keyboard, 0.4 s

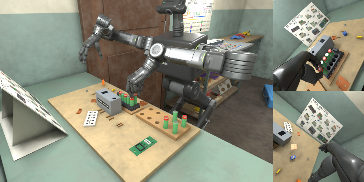R -253 257 960, 0 100 0, -74 0 -68, 96, tips 15 -12 123, 21 106 124, 4 106 125, -13 107 122, -28 104 102. L -10 365 731, -3 100 3, 95 1 31, 11, tips 15 -32 124, 24 -59 125, 6 -57 124, -10 -43 56, -22 -41 51. Base. Camera 468, 0 43 90, 100 1 0

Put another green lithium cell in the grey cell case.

L> f1 x11 thumb -1 4 1 index 1 -3 1 middle 0 -1 1
